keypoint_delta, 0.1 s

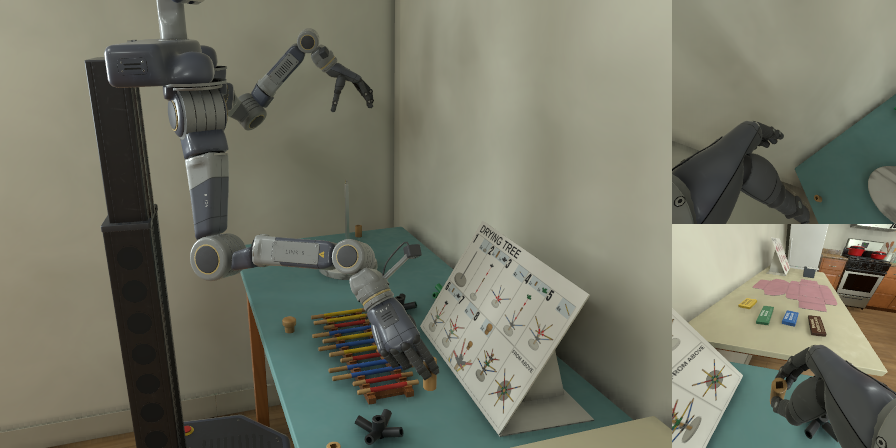R 149 591 942, 50 87 5, 10 0 -99, 17, tips 15 30 124, 24 63 126, 6 61 125, -10 43 56, -22 42 51. L 43 247 1880, 6 100 -4, -98 6 -18, 96, tips 15 12 123, 21 -106 124, 4 -106 125, -13 -107 122, -28 -104 102. Base. Camera 718, -1 32 95, 100 3 0

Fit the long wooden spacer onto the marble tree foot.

R495481544498501495499501525t502510497i499493498m500498499r500500500l501499501 L500500500 B500500500
